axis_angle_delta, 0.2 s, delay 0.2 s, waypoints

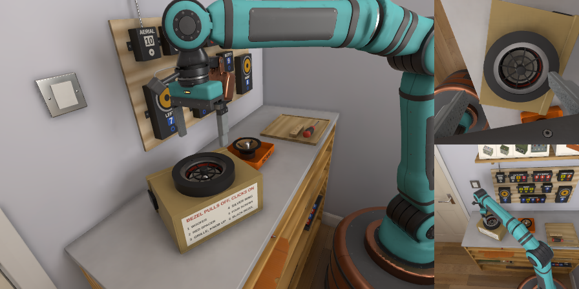R 636 419 1082, 0 0 -100, 99 -16 0, 110. Camera 377 824 1301, 43 -78 -46, -90 -43 -10

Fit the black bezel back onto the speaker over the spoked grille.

done
